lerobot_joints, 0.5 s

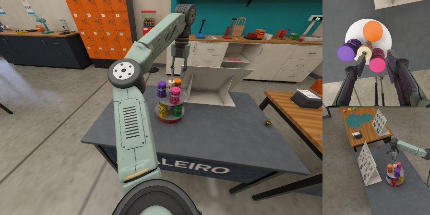R joints -16 115 79 58 74 112 -23, 795 -162 1091, 0 0 -100, -41 -91 0, 46. Torso joints 620. Base. Camera 238 -9 1356, 73 -8 -68, -11 -99 0
{"j1.pos": -16.4, "j2.pos": 114.6, "j3.pos": 78.9, "j4.pos": 58.3, "j5.pos": 73.5, "j6.pos": 111.6, "j7.pos": -23.3, "grip.pos": 39, "t1.pos": 620.1, "forward.pos": 0.0, "left.pos": 0.0, "turn_left.pos": 0.0}

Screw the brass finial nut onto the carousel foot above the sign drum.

{"j1.pos": -9.5, "j2.pos": 111.6, "j3.pos": 82.1, "j4.pos": 67.2, "j5.pos": 72.5, "j6.pos": 105.2, "j7.pos": -47.8, "grip.pos": 39, "t1.pos": 620.0, "forward.pos": 0.0, "left.pos": 0.0, "turn_left.pos": 0.0}
